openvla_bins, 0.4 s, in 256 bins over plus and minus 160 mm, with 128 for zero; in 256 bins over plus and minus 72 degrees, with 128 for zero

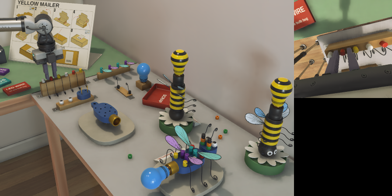R -400 -94 1431, -3 84 54, 82 -29 49, 21. Base. Camera 1493, 0 -86 -51

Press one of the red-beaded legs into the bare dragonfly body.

128 135 132 128 128 128 50 128 128 128
